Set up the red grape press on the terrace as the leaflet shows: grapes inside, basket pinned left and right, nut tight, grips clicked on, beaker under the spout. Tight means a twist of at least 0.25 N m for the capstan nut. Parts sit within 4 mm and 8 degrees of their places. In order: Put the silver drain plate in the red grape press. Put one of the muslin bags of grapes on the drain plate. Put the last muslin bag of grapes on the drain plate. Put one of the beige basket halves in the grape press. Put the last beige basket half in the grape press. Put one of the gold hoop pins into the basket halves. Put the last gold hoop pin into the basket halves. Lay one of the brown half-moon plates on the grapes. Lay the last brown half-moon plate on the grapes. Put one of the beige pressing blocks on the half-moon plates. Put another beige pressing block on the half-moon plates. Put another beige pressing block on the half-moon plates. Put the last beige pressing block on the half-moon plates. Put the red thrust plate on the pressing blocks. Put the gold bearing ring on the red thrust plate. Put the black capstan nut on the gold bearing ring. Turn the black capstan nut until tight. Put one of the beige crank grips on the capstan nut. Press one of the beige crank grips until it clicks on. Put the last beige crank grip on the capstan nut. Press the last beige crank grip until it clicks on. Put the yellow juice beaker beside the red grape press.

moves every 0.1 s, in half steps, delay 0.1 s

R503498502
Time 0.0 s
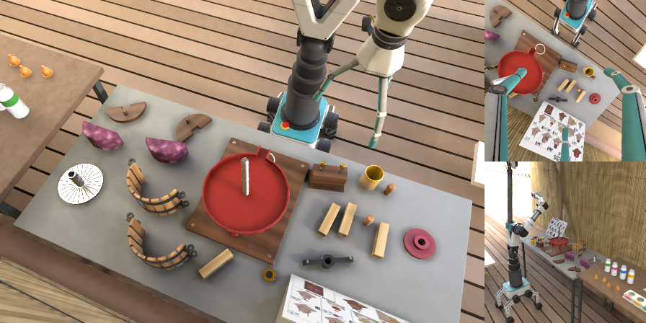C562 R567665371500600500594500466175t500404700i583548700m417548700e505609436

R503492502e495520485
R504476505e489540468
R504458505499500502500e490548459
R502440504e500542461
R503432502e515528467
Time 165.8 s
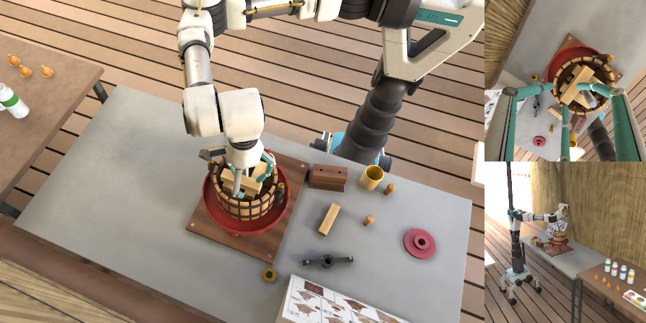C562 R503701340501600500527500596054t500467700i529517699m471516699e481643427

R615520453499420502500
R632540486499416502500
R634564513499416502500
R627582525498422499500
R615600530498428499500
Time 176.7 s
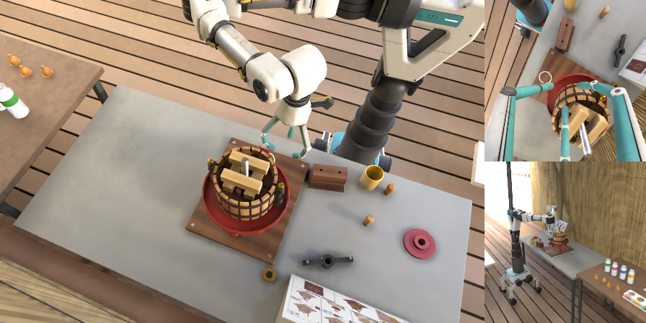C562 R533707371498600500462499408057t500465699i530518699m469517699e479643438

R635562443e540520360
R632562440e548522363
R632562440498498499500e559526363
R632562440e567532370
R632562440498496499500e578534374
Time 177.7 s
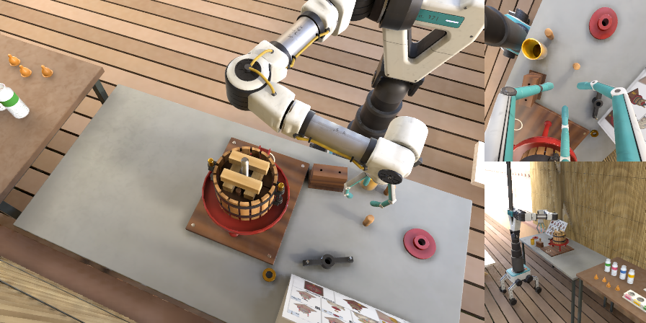C562 R588734346499600501464500407057t500465699i530518699m469517699e508654380

R632562440497498498500
R631562441
R629562440
R629560440498498499500
R623560443
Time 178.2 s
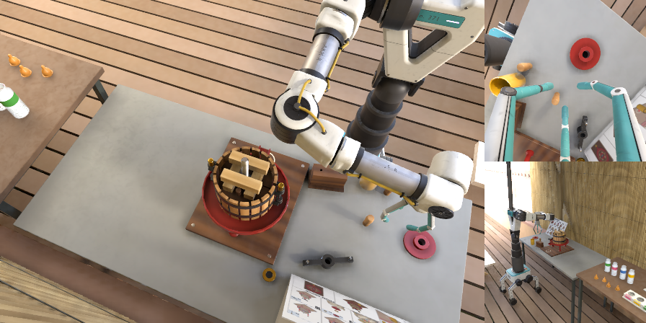C562 R615748332500600501465501406057t500465699i530518699m469517699e534664364

R613558449
R580558464
R547554480
R519538492
hold
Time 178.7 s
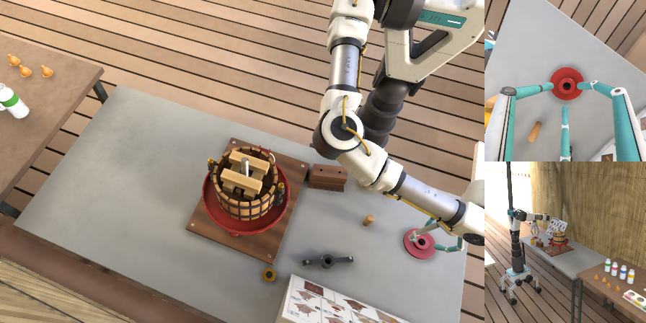C562 R636760323500600501466501406057t500465699i530518699m469517699e556672358

hold
hold
hold
hold
hold
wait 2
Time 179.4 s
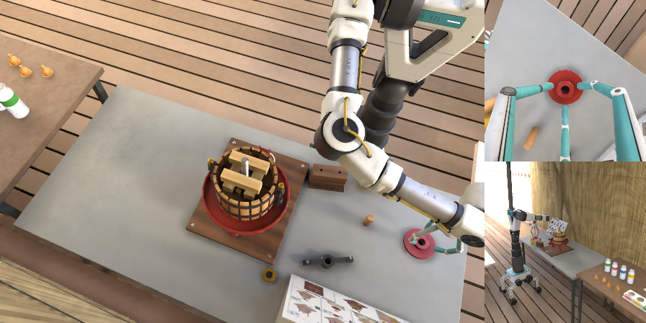C562 R637763322500600500466500406057t500465699i530518699m469517699e557673358

R500500500
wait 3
R503514502
R503530502499500502500
R503542502
R502540501
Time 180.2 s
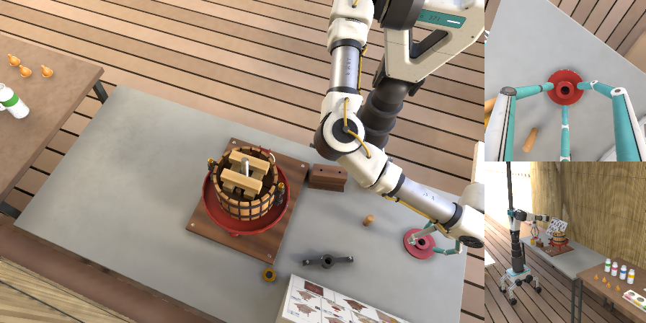C562 R637765322500600500466500406057t500465699i530518699m469517699e557674358

R502526501
hold
hold
hold
R502500501
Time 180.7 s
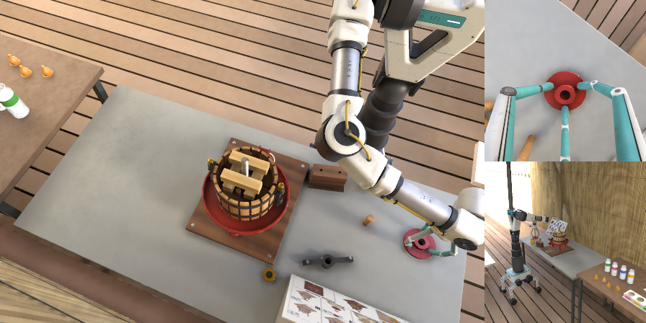C562 R636771322500600500466500406057t500465699i530518699m469517699e558677359

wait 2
Rm500501500
Rt500502500i498499500m502499500
Rt500504500i496498500m504498500
Rt500504500
Rt500504500i496498500m504498500
Rt500504500i496498500m504498500
Rt500504500m504498500
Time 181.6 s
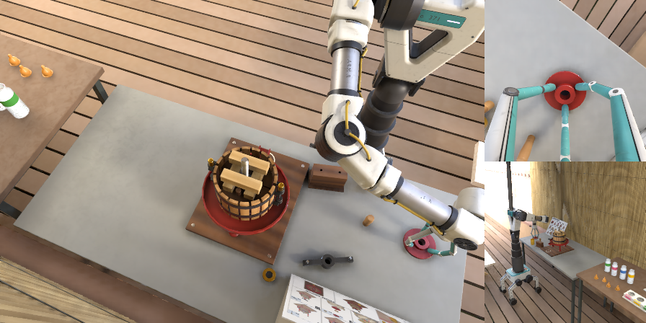C562 R636771322500600500466500406048t500471699i526515699m473515699e558677359

Rt500504500i497498500m504498500
Rt500504500i497498500m504498500
Rt500499500i497498500m504498500
Ri497498500m504498500
Rt500503499i497498499
Rt500511498i489494497m511494497
Rt500517496i481489494m519489494
Rt500517495i479488493m521488492
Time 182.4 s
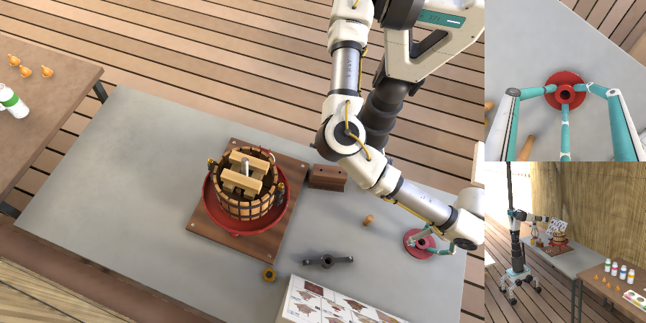C562 R636771322500600500466500406037t500475699i522512699m478512699e558677359

R502496501
R500476500i480489493
R493450503t500515496
R466422510
R435406519
R398402525
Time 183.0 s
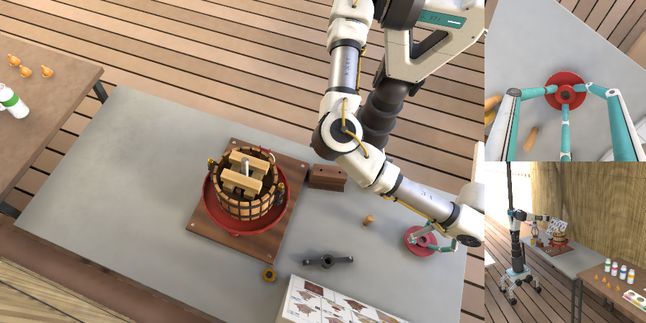C562 R634763323500600500466500406036t500476699i521512699m479513699e555673359

R381402531
R373404533
R372406535
R372408535502502501500i479490493
R372408535
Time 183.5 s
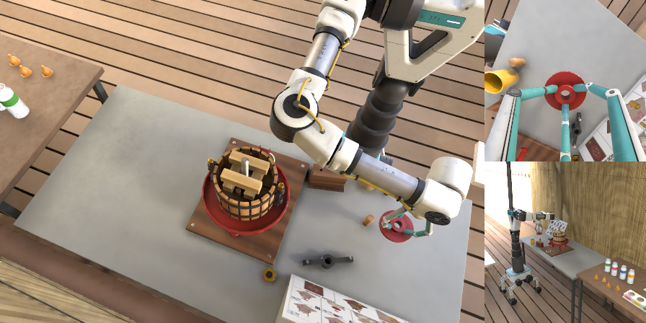C562 R608744329500600499466499406036t500476699i521512699m479513699e530661365

R373406533
R373406533502502501500
R373406533
R372408535
R373406533502502501500
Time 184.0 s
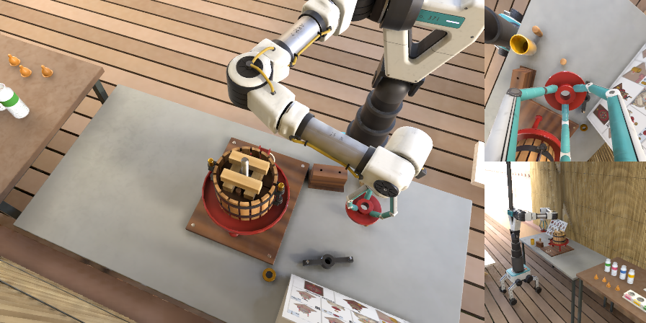C562 R580725336500600499465499407036t500476699i521513699m479512699e506651381

R373408533
R373408533
R372408535501502503500e439462606
R372406535e445466607
R373406533e454466603
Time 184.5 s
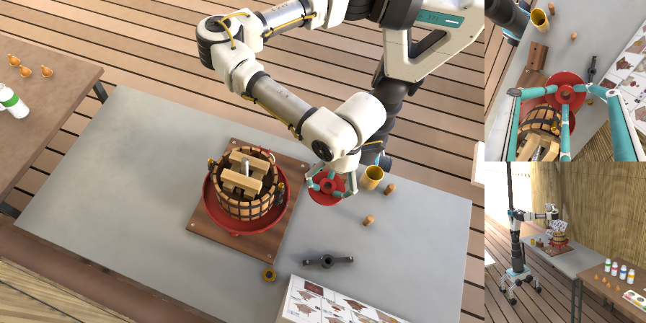C562 R552706343500600499463499407036t500476699i521513699m479512699e490643403

R373406533502502501500
R373408533
R369418535502502501500
R364430535
R364452535
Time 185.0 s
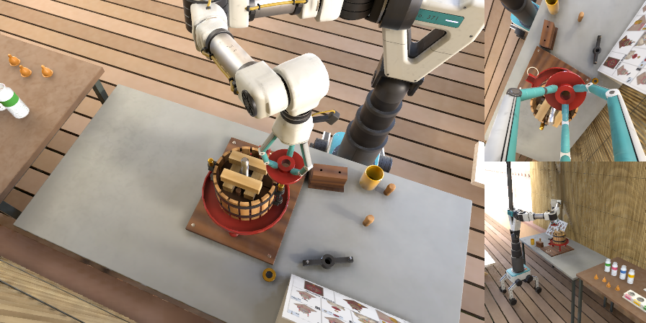C562 R524688350501600500462500407036t500476699i521513699m479512699e482637423

R374474534
R407502526i479491493m521489493
R445522518
R477522507
hold
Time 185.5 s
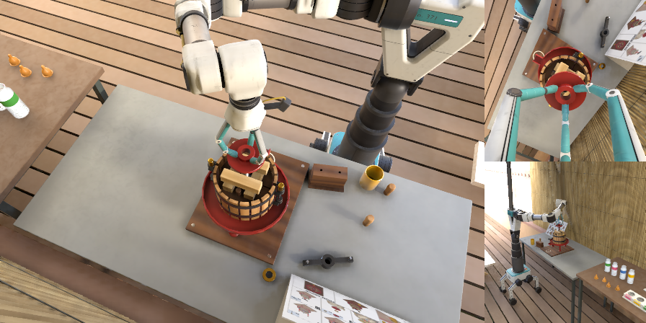C562 R502687355501600500462500407036t500476699i521513699m478513699e479639437

hold
hold
hold
R503496502
hold
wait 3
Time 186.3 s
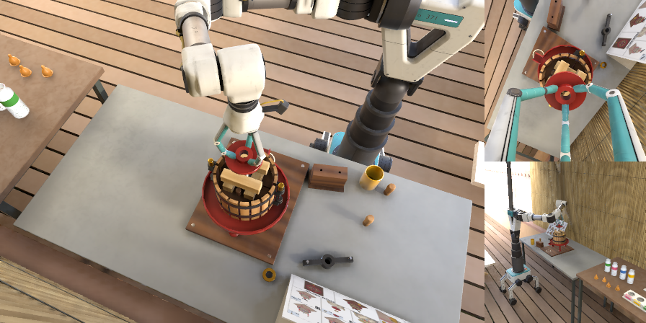C562 R502689356500600500462500407036t500477699i521513699m478513699e479639438

R506492501
hold
Rt500514496i479489493m522489492
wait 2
R502494504497502501500
R504496505
R504504505e497502517
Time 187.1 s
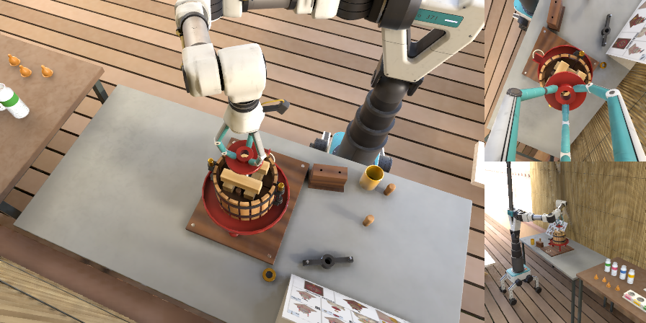C562 R502688355500600500462500407036t500476699i521513699m479513699e479639438

R503514502e498502515
R503522502
R503528502
R503540502
R503550502
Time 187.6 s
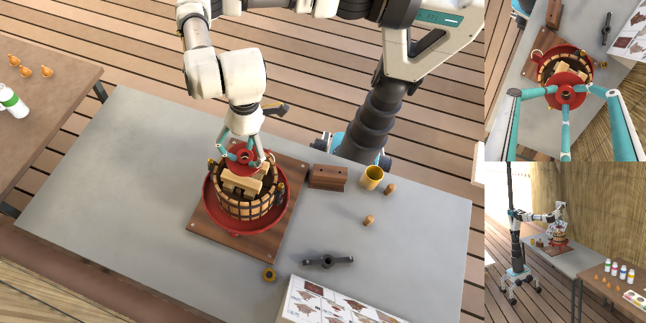C562 R502692356500600499461499408036t500476699i521513699m479513699e479640440

R503552502
R503548502
R503530502
hold
Ri479490493m523489492
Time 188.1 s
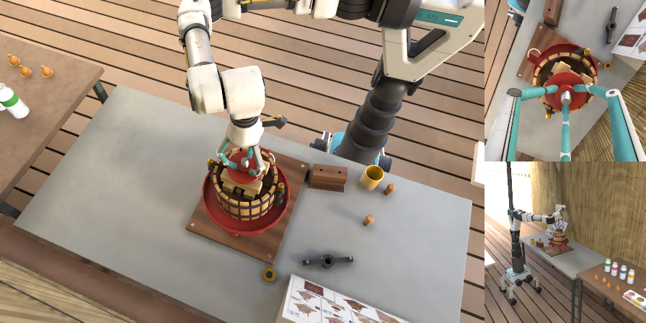C562 R502703356500600499461499408036t500476699i521513699m479513699e478643441

hold
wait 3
R504496500t500507499i489495497m511495497
Rt500499500i500500501m500500501
Ri501500500m499500500
Rt500499500i501501500m499501500
